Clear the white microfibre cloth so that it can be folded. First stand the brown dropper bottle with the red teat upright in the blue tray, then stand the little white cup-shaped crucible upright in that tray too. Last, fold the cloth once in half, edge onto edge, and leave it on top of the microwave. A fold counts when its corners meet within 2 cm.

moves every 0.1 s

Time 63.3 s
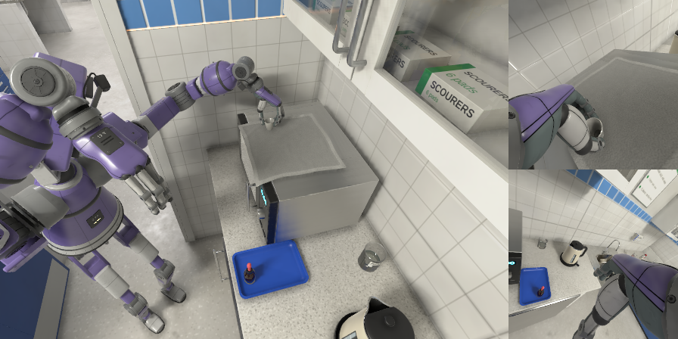C547 R446600333500600500587500450096t515488623i521606624m504606625r487607622e377591302 L514660463498598480400500508030t515477624i521433625m504432625r488438622e425645485

Li499508498
Lt500491498i499506499m500505499
L500498500t500494499i499505499
L500491499
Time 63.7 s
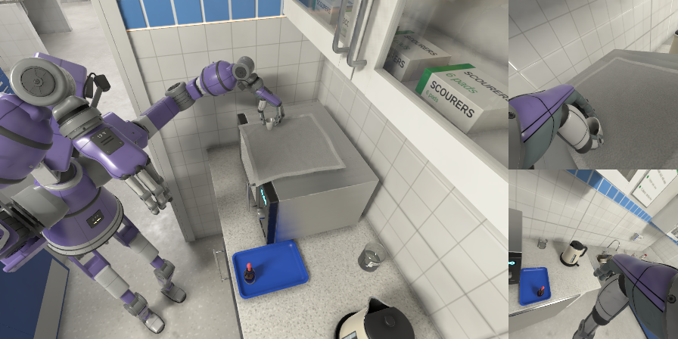C547 R446600333500600500587500450096t515488623i521606624m504606625r487607622e377591302 L514659463498598480400500508026t516474624i521435625m504432625r488438622e425645485

L501482496500499500500
L504474488500498500500
L507470479500498500500
L511473466500497500500t499492498
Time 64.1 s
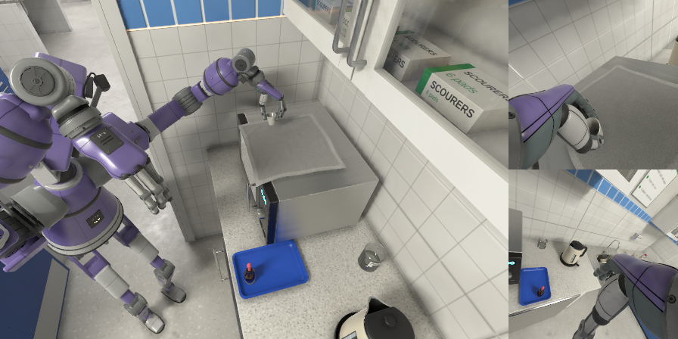C547 R446600333500600500587500450096t515488623i521606624m504606625r487607622e377591302 L516649459499598479400500506026t516475624i521435625m504432625r488438622e435649479

L514479456500495500500t499490498i500505499
L516486450500494500500t500489497i500506498m501505498
L516492448501494500500t500488497
L516498447501494500500t500487497i500507498m501507498r500502500
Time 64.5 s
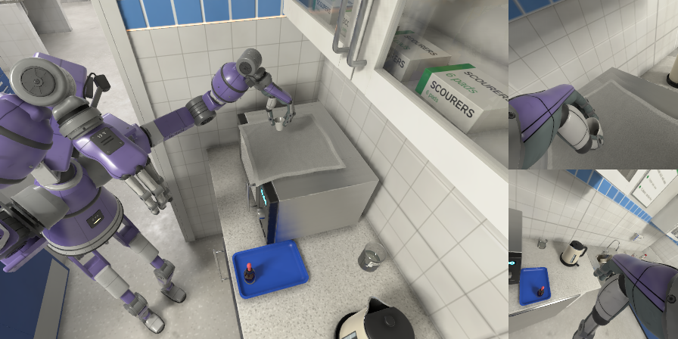C547 R446600333500600500587500450096t515488623i521606624m504606625r487607622e377591302 L522643439500598479400500498025t515474624i521436625m504432625r488438622e449650465

L516501446500494500500
L516502447500494500500
L515503446500494499500t500490498i499506499m500506498e518496467
L514504447500494499500t500492498i499504499
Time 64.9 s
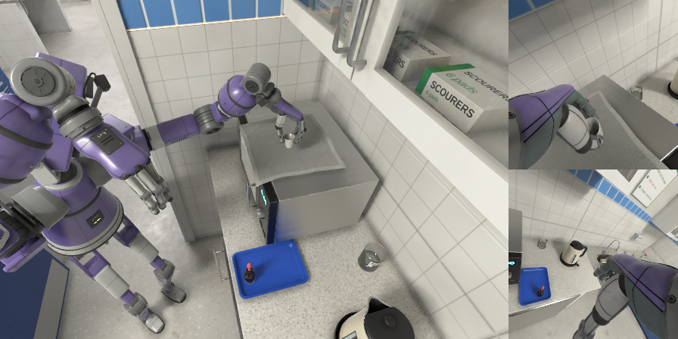C547 R446600333500600500587500450096t515488623i521606624m504606625r487607622e377591302 L529644416502598480401500489025t515474624i521436625m504432625r488439622e458649451

L512505448500493500500t500491498i499505499
L511507447500493500500
L510509445500492499500i500504499
L509511446500492499500i500505499
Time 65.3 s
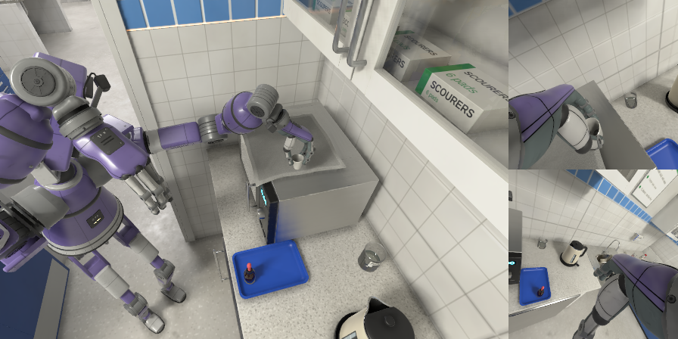C547 R446600333500600500587500450096t515488623i521606624m504606625r487607622e377591302 L534646394504598480402500479026t515475624i521436625m504432625r488439622e464648435

L507512447499491500500
L504516449499490500500
L502522450500490500500
L500529455500489500500
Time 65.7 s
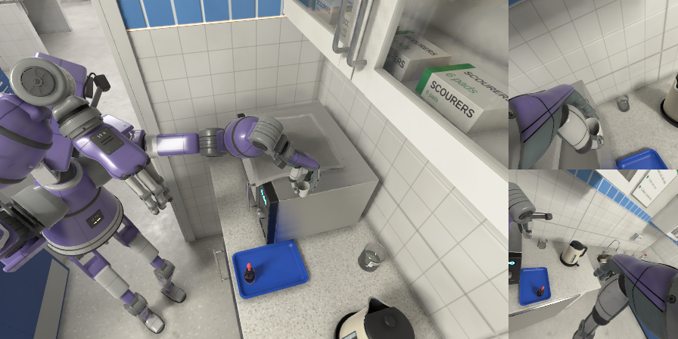C547 R446600333500600500587500450096t515488623i521606624m504606625r487607622e377591302 L536653372507598481406499465026t515475624i521436625m504432625r488439622e466648417

L498536460500488499500i500504499e500511471
L497542467500487499500
L496546473500487500500t500489498i500506498
L495550478500488500500t500490498i499505498
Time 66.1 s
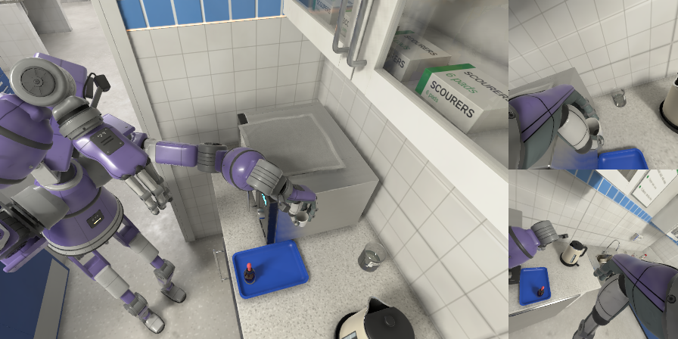C547 R446600333500600500587500450096t515488623i521606624m504606625r487607622e377591302 L536670357511598482414500449026t515475624i521436625m504432625r488439622e465655406

L494553483500488500500t500491498i499504499
L494554486500488500500
L494553489500490500500
L495555490500491500500e493523489
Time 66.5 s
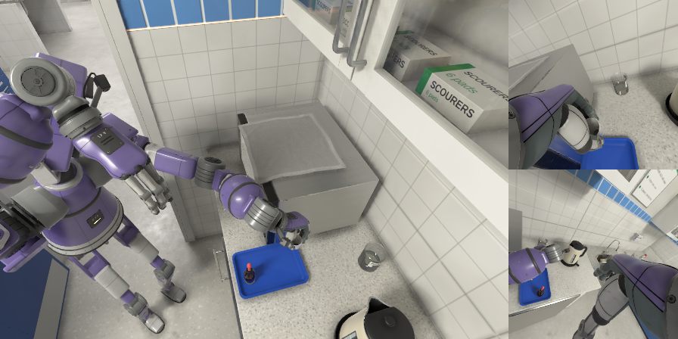C547 R446600333500600500587500450096t515488623i521606624m504606625r487607622e377591302 L533693351513598484424500435026t515475624i521436625m504432625r488439622e463666400

L496555491500492500500e493521489
L497552493500494500500e492520489
L497551495500496500500e491520490
L498541497500497500500
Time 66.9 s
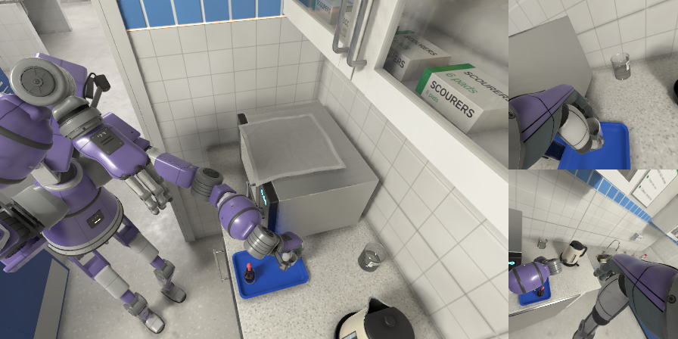C547 R446600333500600500587500450096t515488623i521606624m504606625r487607622e377591302 L532715348515598486430500428026t515475624i521436625m504432625r488439622e459674395

L499534499
L499525499t500490498i500505499
L500518500
L500510500
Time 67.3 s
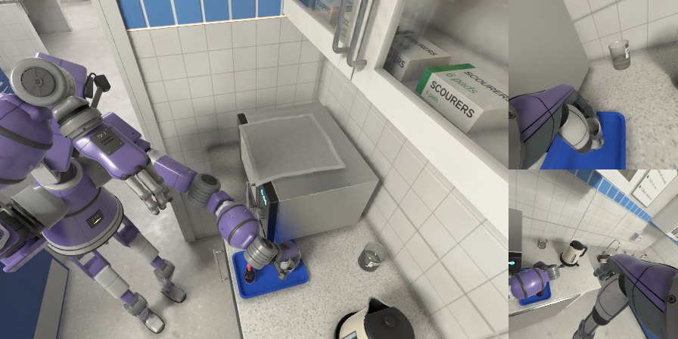C547 R446600333500600500587500450096t515488623i521606624m504606625r487607622e377591302 L532727347515598486431500427026t515475624i521436625m504432625r488439622e457679393

hold
hold
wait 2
L500501500t500491498
L500503500
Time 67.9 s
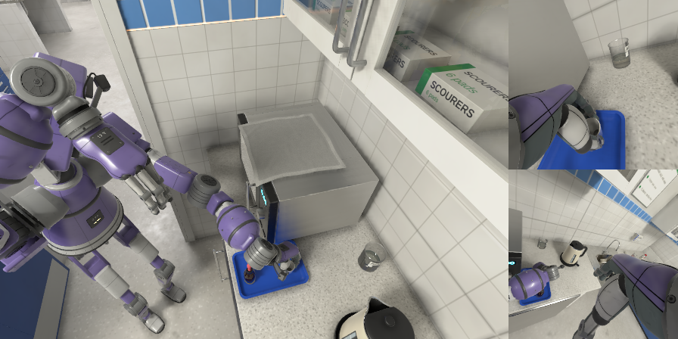C547 R446600333500600500587500450096t515488623i521606624m504606625r487607622e377591302 L532728347515598486431500427026t515475624i521436625m504432625r488439622e457679392

L499506500
L499506500
L500506500
L500506499
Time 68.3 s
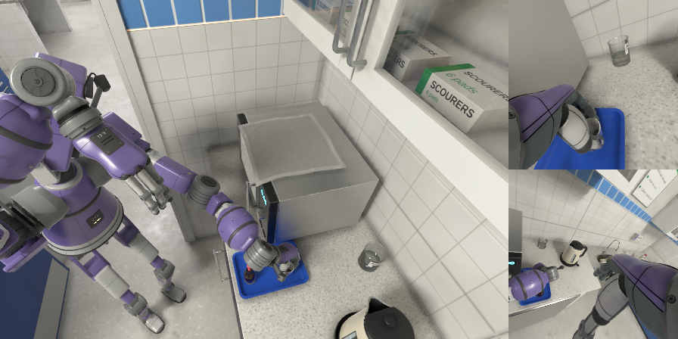C547 R446600333500600500587500450096t515488623i521606624m504606625r487607622e377591302 L531730347515598486431500427026t515475624i521436625m504432625r488439622e456680392

L500506500
L500506500
L500506500
L499506500
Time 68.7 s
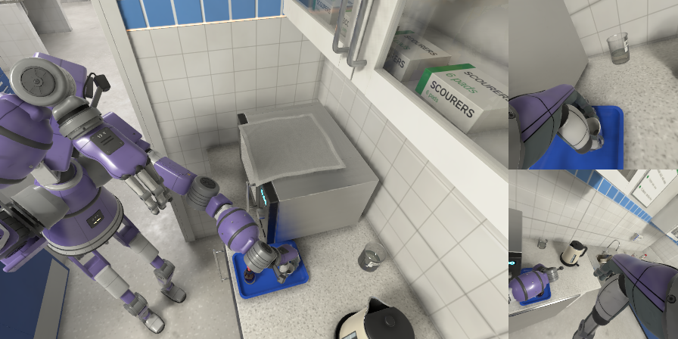C547 R446600333500600500587500450096t515488623i521606624m504606625r487607622e377591302 L531733347515598486431500427025t515475624i521436625m504432625r488439622e456681391

L499507500
L500507500
L500498500
hold
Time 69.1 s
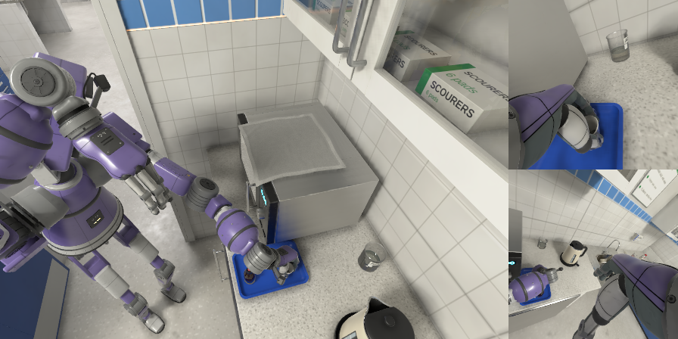C547 R446600333500600500587500450096t515488623i521606624m504606625r487607622e377591302 L531734347515598486431500427021t515473624i521439625m504434624r488439622e455681391

Lt500492498i500503499m500506498r500501500
hold
hold
hold
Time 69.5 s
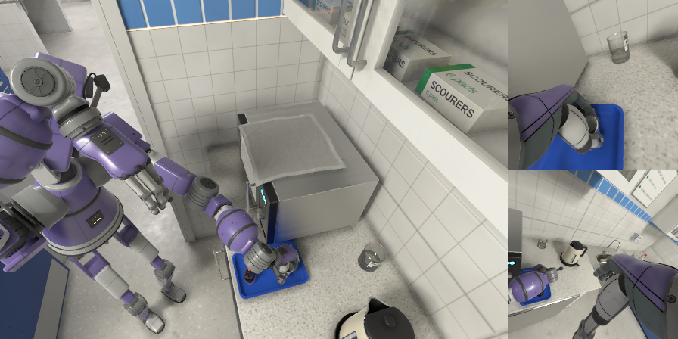C547 R446600333500600500587500450096t515488623i521606624m504606625r487607622e377591302 L531733347515598486431500427021t515472623i521439625m504434624r488440622e455681391

Lt500495499i500502499m500503499
L500500500t500499500i500501500m500501500
Lt500501500i500499500m500499500r500499500
Lt500502500i500498500m500498500r500498500
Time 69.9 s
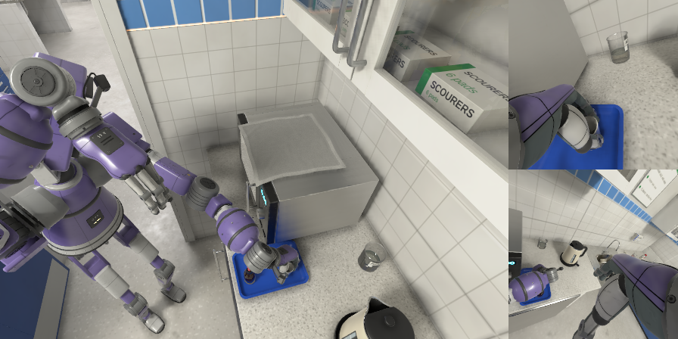C547 R446600333500600500587500450096t515488623i521606624m504606625r487607622e377591302 L531733347515598486431500427023t515474624i521438625m503433625r488440622e455681391

Lt500502500i500497500m500498500r500497500
Lt500502500i500497500m500497500r500496500
Lt500508500i500488500m500492500r500489500
Lt500513500i500484500m500488500r500481500
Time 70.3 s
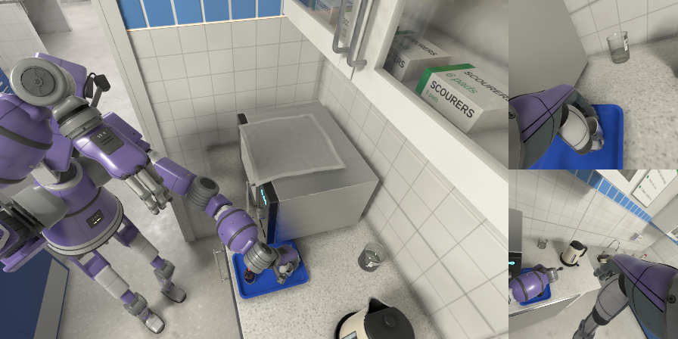C547 R446600333500600500587500450096t515488623i521606624m504606625r487607622e377591302 L531733347515598486431500427030t515477624i521433625m503429625r488435622e455681391

Lt500510501i500486501
Lt500506501
Lm501498500
Lt500501500i500499500
hold
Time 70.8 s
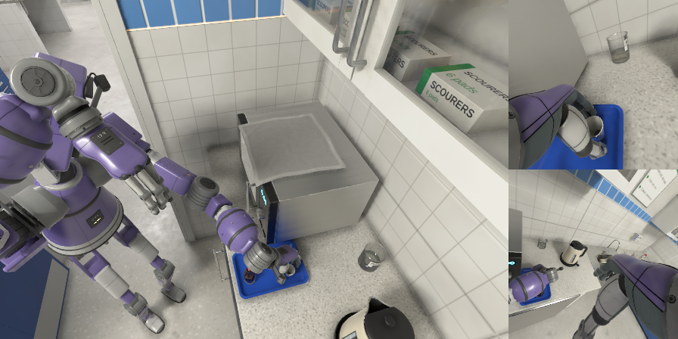C547 R446600333500600500587500450096t515488623i521606624m504606625r487607622e377591302 L531733347515598486431500427053t515488625i521419626m504419625r488419622e455681391

hold
L500498500
L499492501
L498487502
L498485502
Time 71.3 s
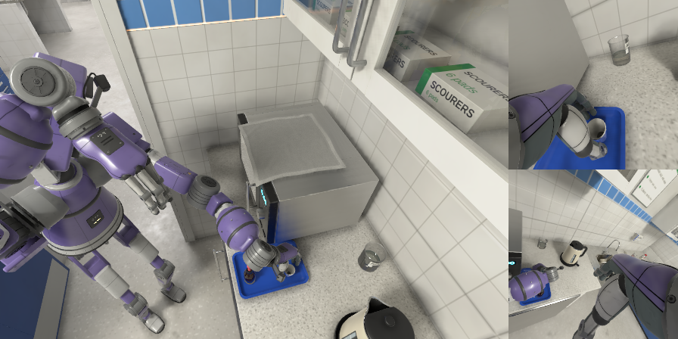C547 R446600333500600500587500450096t515488623i521606624m504606625r487607622e377591302 L531730348515598486431500427054t515488625i521419626m504419625r488419622e456681393

L498483503
L497478503
L496477504
L496480503
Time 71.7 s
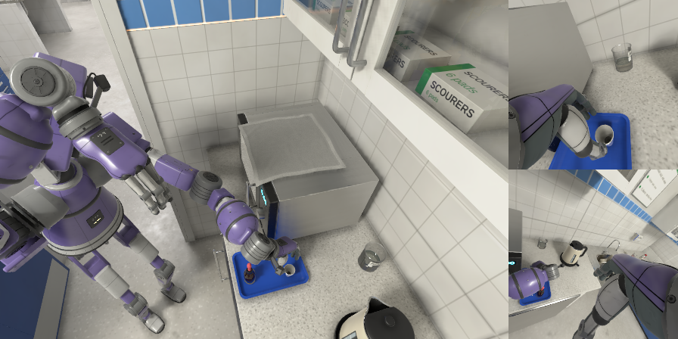C547 R446600333500600500587500450096t515488623i521606624m504606625r487607622e377591302 L529721349515598486431500427054t515488625i521419626m504419625r488419622e458679396

L498488502
L499495500
hold
L500500500
hold
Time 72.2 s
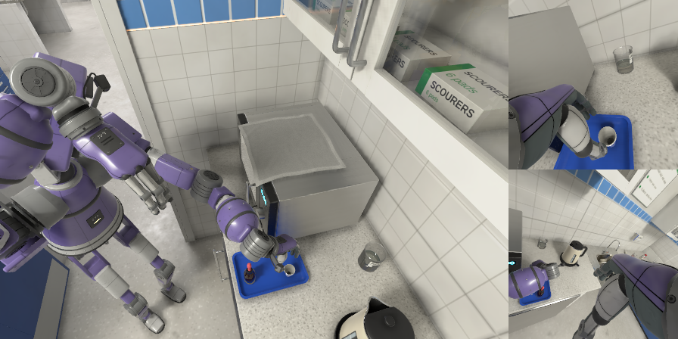C547 R446600333500600500587500450096t515488623i521606624m504606625r487607622e377591302 L529719349515598486431500427054t515488625i521419626m504419625r488419622e458679398

L499495500500501500500t500495500i500505500m500504501r500505500
L497486500500503500500
L495473501500506500500t500495500i500505500m500505500r500505500
L493461502501510500500t500496500i500504500m500505500r500504500e508487516
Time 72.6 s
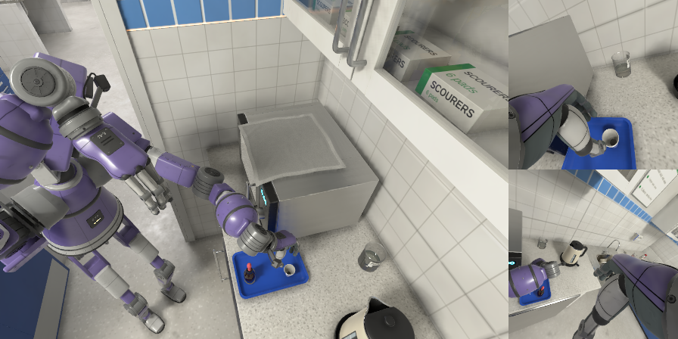C547 R446600333500600500587500450096t515488623i521606624m504606625r487607622e377591302 L527711349514598485427500432044t515483625i521424626m504424625r488424622e459678400

L491453503501513501500t500498500i500502500m500501500e509482518
L490450504501513501500t500493499i500505499m500502499e508481516
L489448504501513501500t500500499i500501500m500501500e508480514
L489448505502514501500t500495499i500504499m500503499
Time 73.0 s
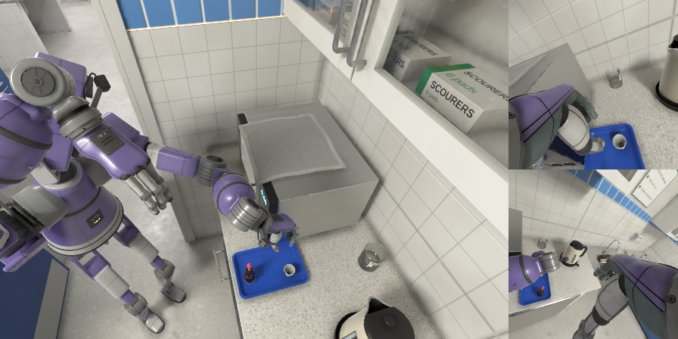C547 R446600333500600500586500450096t515488623i521606624m504606625r487607622e377591302 L523689351510598485415501447037t515479624i521428625m504426625r488426622e463670407

L489449507502514502500t500501500i500499500m500501500
L488447509502515502500t500501501
L488449511502515502500
L488451514502514502500e503474514
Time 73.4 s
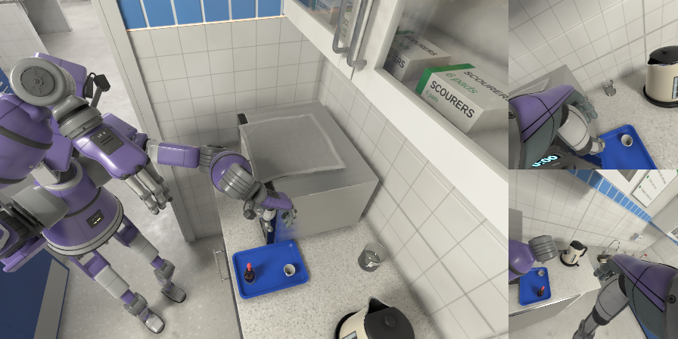C547 R446600333500600500587500450096t515488623i521606624m504606625r487607622e377591302 L517667355505599486406500467038t515480625i521427625m504427625r488426622e465661412

L487454521502514502500e503469523
L486461530503513503500e501467532
L484468538505510501500e497468541
L483473543505506498500e493471547
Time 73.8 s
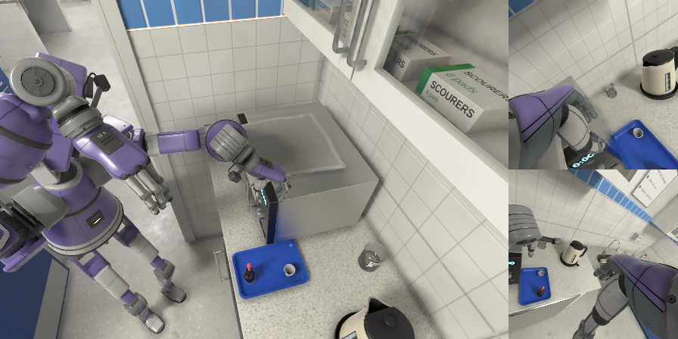C547 R446600333500600500587500450096t515488623i521606624m504606625r487607622e377591302 L511652368502600491401500483038t515480625i521427625m504427625r488426622e465647425

L481482546506502495500e488475552
L480491548506498493500e484482553
L481497547506495491500e481486550
L482503544506494491500e480491545
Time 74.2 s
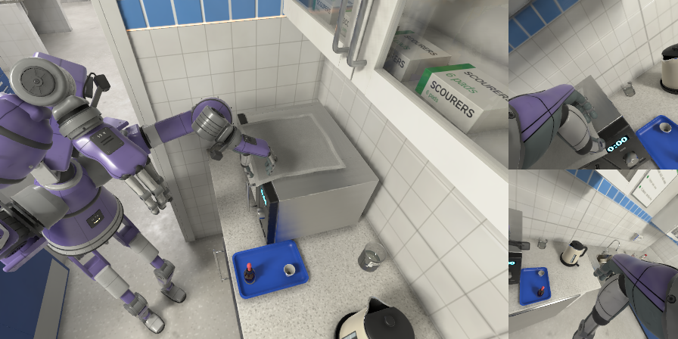C547 R446600333500600500587500450096t515488623i521606624m504606625r487607622e377591302 L503648389514599500403513480038t515480625i521427625m504427625r488426622e459639447

L485507535505495492500e483497534
L490508523503497495500
L496509511502498498500
L499505504
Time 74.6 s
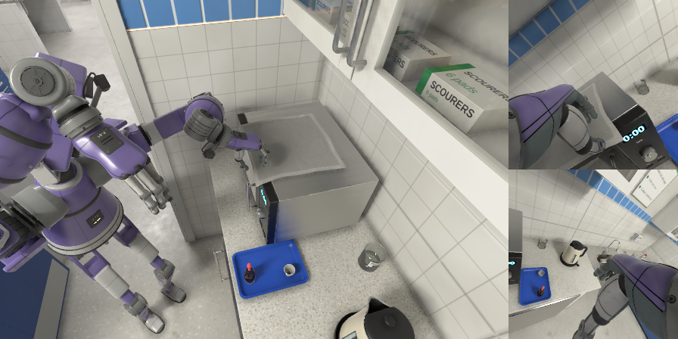C547 R446600333500600500587500450096t515488623i521606624m504606625r487607622e377591302 L500652398520598505405521477038t515480625i521427625m504427625r488426622e453639457

hold
hold
hold
L501504500
L503513501
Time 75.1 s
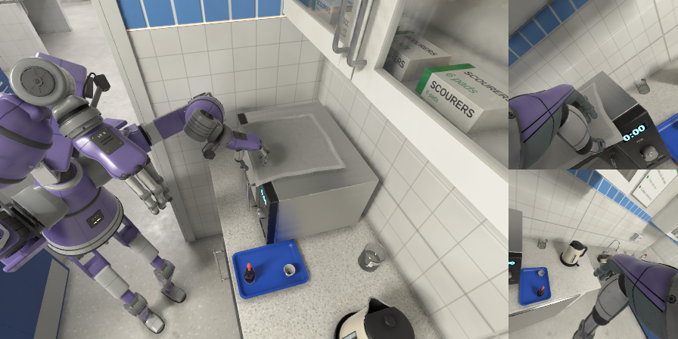C547 R446600333500600500587500450096t515488623i521606624m504606625r487607622e377591302 L500652398520598505405521477038t515480625i521427625m504427625r488426622e453640458

L504521501
L503524501
L502523501
L502519501
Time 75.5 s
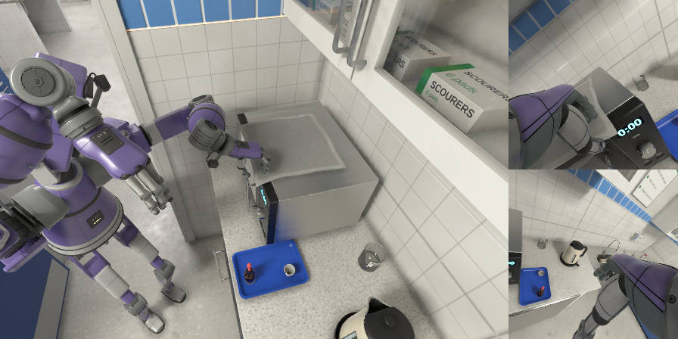C547 R446600333500600500587500450096t515488623i521606624m504606625r487607622e377591302 L501661398520598505405521477038t515480625i521427625m504427625r488426622e453644460

L501515500
L501509500
L501505500
L501503500
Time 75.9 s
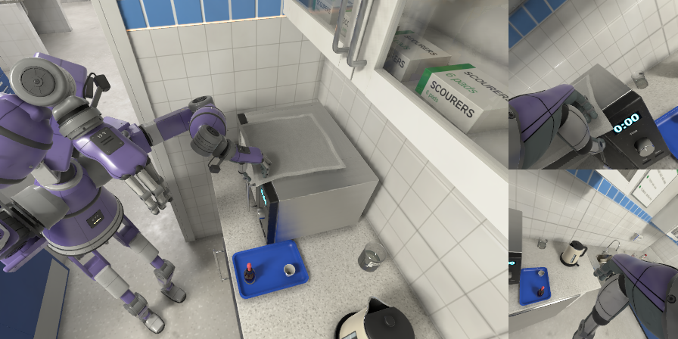C547 R446600333500600500587500450096t515488623i521606624m504606625r487607622e377591302 L502666398520598505405521477038t515480625i521427625m504427625r488426622e452645461

L500503500
L500503500
hold
hold
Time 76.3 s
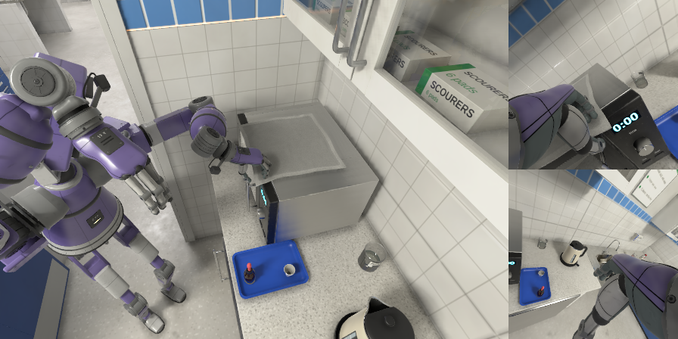C547 R446600333500600500587500450096t515488623i521606624m504606625r487607622e377591302 L502667398520598505405521477038t515480625i521427625m504427625r488426622e452646461

hold
L501501500
L501502500
L500503500
L500503500
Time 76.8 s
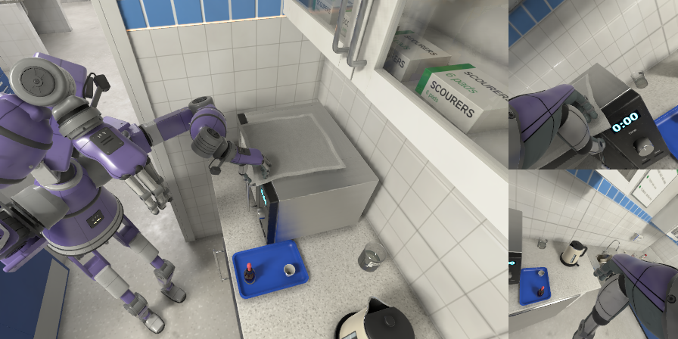C547 R446600333500600500587500450096t515488623i521606624m504606625r487607622e377591302 L502667398520598505405521477038t515480625i521427625m504427625r488426622e452646461

Lm499499501
L501503501500500500500
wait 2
Li499500501
Lt500496500i500502501m500502501r500504500
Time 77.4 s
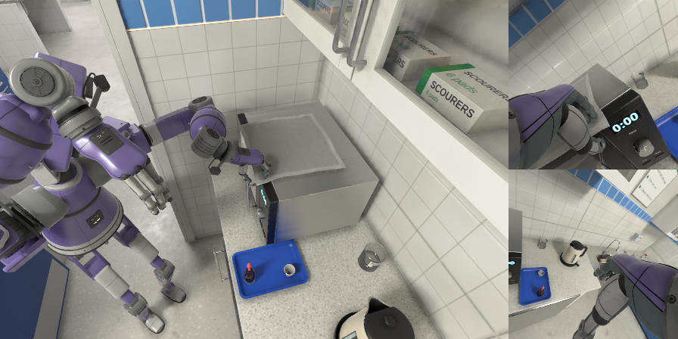C547 R446600333500600500587500450096t515488623i521606624m504606625r487607622e377591302 L502667398521598505405522477038t515480625i521427626m504427625r488426622e452646461

L502502501t500494499i500504500m500504500r500505500
L503502501t500494500i500506500m500505500r500506500
L503502501t500495500i500507500m500505500r500506500
L503502501i500506500m500505500r500506500
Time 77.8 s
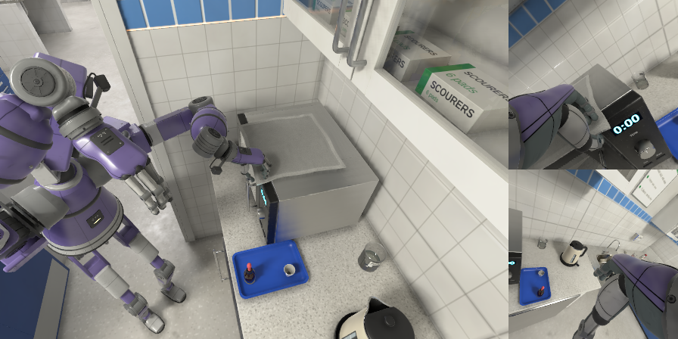C547 R446600333500600500587500450096t515488623i521606624m504606625r487607622e377591302 L503667398521598505405522477026t515473625i521432626m504432625r488433622e452646461

L503502501t500496500i500507499m500505500r500506500
L503503501t500495500i500508499m500505500r500506500
L503502501m500505500r500506500
L503502501t500496500i500506500m500505500r500506500
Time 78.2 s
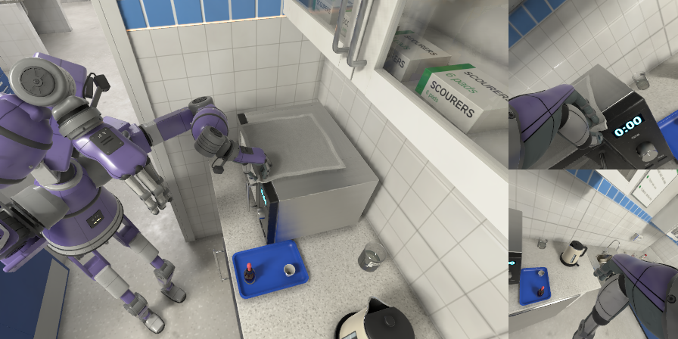C547 R446600333500600500587500450096t515488623i521606624m504606625r487607622e377591302 L504667399521598505405522477016t515469625i521438625m504437625r488441622e452646461

L503503501t500495500i500506500m500505500r500506500
L503503501t500495500i500506500m500505500r500506500
L503503501t500495500i500506500m500505500r500506499
L504503501t500495500i500507500m500505500r500506499
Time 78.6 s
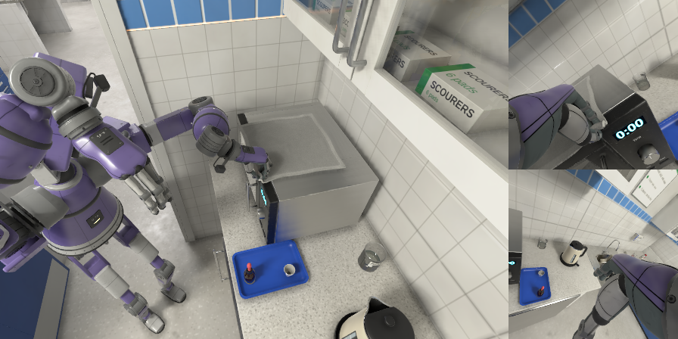C547 R446600333500600500587500450096t515488623i521606624m504606625r487607622e377591302 L505666399521598505405522477005t515464625i521444626m504443625r488448622e452646461

L503502501t500494499i500507499m500505500r500506500
L503503501t500493499i500508498m500505500
Lt500497499i500504499m500505500
L501503500m500506500
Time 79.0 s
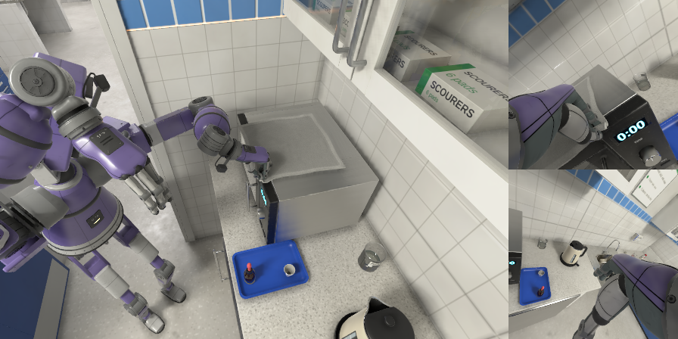C547 R446600333500600500587500450096t515488623i521606624m504606625r487607622e377591302 L506666399521598505405522477003t515466626i521448626m504447626r488453622e452646461

L501503500m500506500
Lt501483495i499509497m500503498
Lt503466486i498518492m501507495
Lt506453474i497526486m501511492
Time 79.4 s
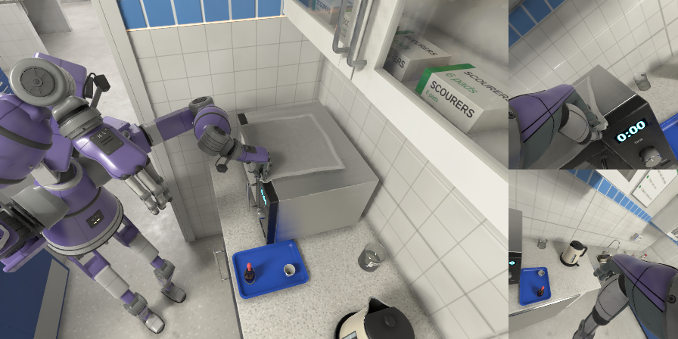C547 R446600333500600500587500450096t515488623i521606624m504606625r487607622e377591302 L506666399521598505405521477001t515464625i521448626m504448625r488453622e452646461

Lt506452472i497528485m501513492
Lm502512493
Lt506455473
hold
hold
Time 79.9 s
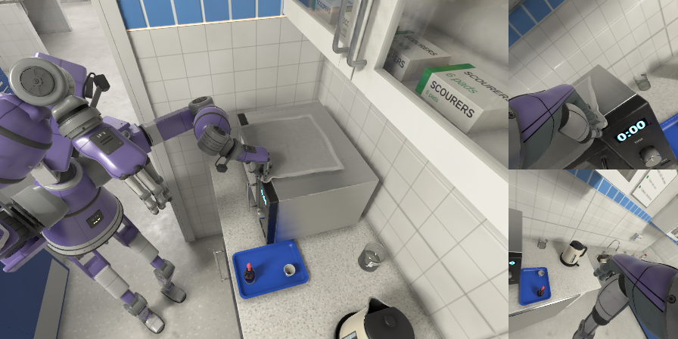C547 R446600333500600500587500450096t515488623i521606624m504606625r487607622e377591302 L506666399521598505405521477000t517462625i522447626m508449624r488453622e452646461

L503494503
L507487508
L510479512
L512471515500501499500
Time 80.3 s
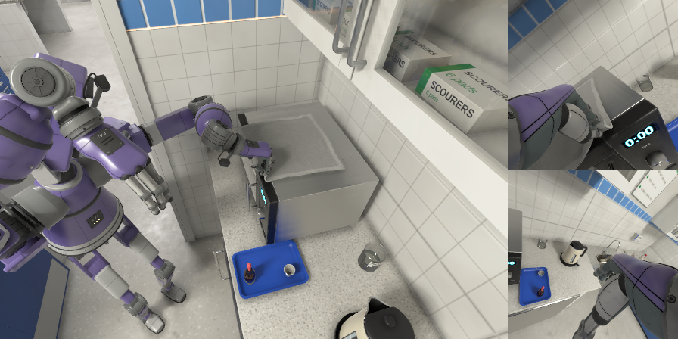C547 R446600333500600500587500450096t515488623i521606624m504606625r487607622e377591302 L509661402520598505405521477000t517462625i522447626m508449625r488453622e452645461

L515465517
L518462518
L521462518
L523463516501500499500
